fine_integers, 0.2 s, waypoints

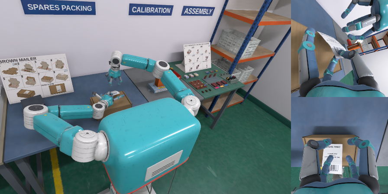R 567 -51 976, 19 0 -98, -72 -67 -14, 56, tips 0 -34 123, 34 0 123, 0 34 123, -34 0 123. L 471 1 942, 71 -68 -20, 31 4 95, 0, tips 0 4 122, 77 0 121, 0 -5 122, -82 0 119. Base. Camera -345 338 1663, 62 -47 -63, -51 -85 14
56722,-5065,97552,-27934,12323,-2771,5552,0,-3443,12308,3448,0,12287,0,3449,12268,-3379,0,12301,47074,58,94211,15470,8964,4033,0,0,446,12232,7677,0,12149,0,-478,12182,-8240,0,11920,0,0,0

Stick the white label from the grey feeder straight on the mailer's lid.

56924,-4162,97498,-27902,12310,-2859,5543,0,-3389,12299,3469,0,12286,0,3480,12273,-3340,0,12308,46665,-840,93866,15464,8956,4036,29,0,-356,11750,7643,0,12164,0,523,11581,-8511,0,11698,0,-2,4
